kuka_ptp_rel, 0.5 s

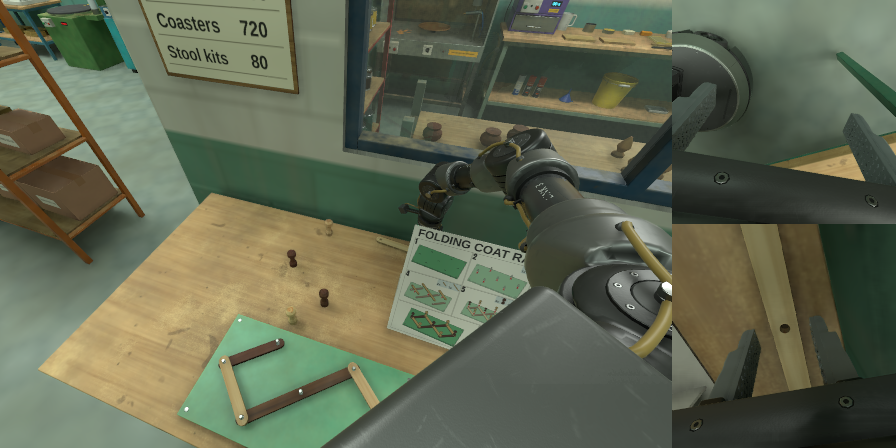R joints 74 53 -125 59 -43 13 -108, 480 -586 29, 0 0 -100, 55 -84 0, 44. L joints 93 74 -122 125 -65 -16 -125, 331 450 162, 0 0 -100, 99 13 0, 110. Torso joints 892. Base. Camera 119 -42 769, 59 -36 -72, -52 -85 0

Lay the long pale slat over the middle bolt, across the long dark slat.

R: PTP_REL {A1 -2.10, A2 -1.34, A3 0.10, A4 -2.59, A5 1.44, A6 0.95, A7 -0.08}
